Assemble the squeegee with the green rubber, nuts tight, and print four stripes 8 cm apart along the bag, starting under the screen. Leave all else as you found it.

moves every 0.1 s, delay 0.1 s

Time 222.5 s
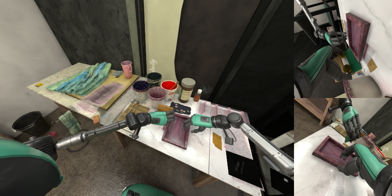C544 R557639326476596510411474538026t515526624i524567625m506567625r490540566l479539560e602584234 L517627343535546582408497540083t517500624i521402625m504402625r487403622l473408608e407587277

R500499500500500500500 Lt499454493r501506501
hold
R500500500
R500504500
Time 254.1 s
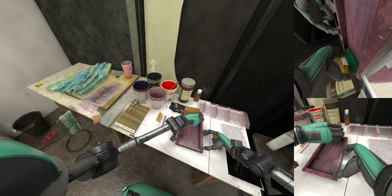C544 R575644311439576523540505591078t521502625i526598625m507593625r490541563l478540557e615572203 L563642350526547584405497531083t516500624i521402625m504402625r487403622l473408608e457599278

Rt494499500r500500501l501500501 L500494501
Ri497495501 L500486500e496501499
Rt494499500 L499476500r500507501e495501500
R498509497 L497471498e492501501
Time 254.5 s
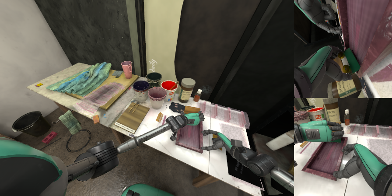C544 R575644311439576523540505591079t521501625i527598625m507594625r490541564l479540558e615572203 L563639350526547584405497531083t516500624i521402625m504402625r488403621l473408608e457599278

L485475492e480504497
L472484485e468508490
L461493482e459509484
R498508497 L457497480e456507482
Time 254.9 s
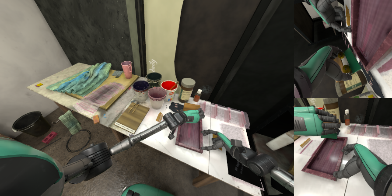C544 R574644311439576523540505592079t521501625i527597625m507594625r490541564l479540558e615572203 L555629345526547584405497531083t516500624i521402625m504402625r488403622l473408608e444602274

R498501497 L459499480e458504481
R499493497 L463499482e462501483
R500488498 L471498486500500500500e471499486
R500485499t499498500i499499500m500501500r500500502l500499501 L480499490
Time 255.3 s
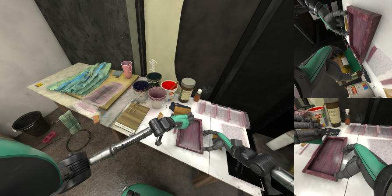C544 R574642309439576521540507592078t516501625i524594626m507594625r490541564l479540558e616570202 L539628337527547584405497532083t516500624i521402625m504402625r488403622l473408608e428602267

R499490499 L490499495
L496500498
hold
Lt500456494
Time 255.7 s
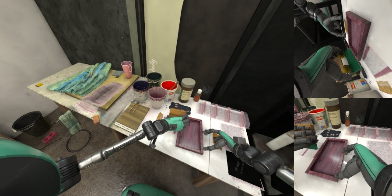C544 R574639309439577521540507592080t515499625i523594625m507594625r490540566l479539559e617569202 L535628335527547584405498532083t516500624i521402625m504402625r488403622l473408608e425602266

hold
hold
R500500502502494498500t500505500i500496500m500495500
R500500503505489496500t500510500i500490500m500489500
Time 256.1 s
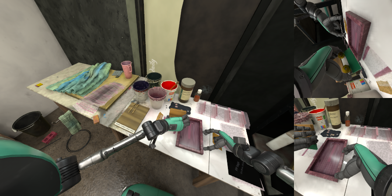C544 R574639310439577519537506593079t515500625i523593625m507594625r490540566l479539559e617569203 L535628335527547584405497532083t516500624i521402625m504402625r488403622l473408608e425602266

R500499505507485494500t500511500i500488500m500488500
R500500505507483494500t500511500i500489500m500488500
R502500505507482493500t500510500i500488500m500488500
R501499506509479492500t500510500i500488500m500488500e494512505
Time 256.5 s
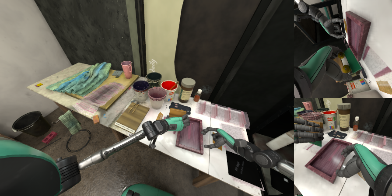C544 R574639312442581513515494599051t515513625i523579626m507578625r490540566l479539559e619565208 L535628335527547584405497531083t516500624i521402625m504402625r488403622l473408608e425602266

R499499506511475491500t500509500i500488500m500489500e489523503
R499499506512472490500t500510500i500494500m500495500e487525506
R499499507513470489500t500503499i500497499m500498499e488521513
R500498508514469488500t501516496i499490498m499491497r500500498l500501499
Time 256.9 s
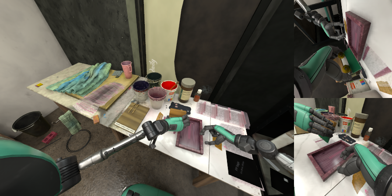C544 R574639314450587506474479594030t515523625i523568625m507569625r490540566l479539559e614574211 L535628335527547584405497532083t516500624i521402625m504402625r488403622l473408608e425602266

R500499508514469488500t500502500i500499500m500499500r500499500l500501500
R500500508514469488500t500508498i500497499m500497499r500500499
R499500508514469488500t501516495i500494498m500493498r500500497l501500498
R500499507513469488500t499497501i501503501m500502501r500500501l500500501
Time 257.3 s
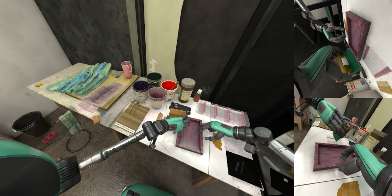C544 R575639318463593505433470568014t516534622i523562624m506563623r490540565l479540559e610580221 L535628335527547584405497532083t516500624i521402625m504402625r488403622l473408608e425602266

R500499506512471489500
R500499506510476491500r500500502
R499500504507482493500
R500500503505489495500
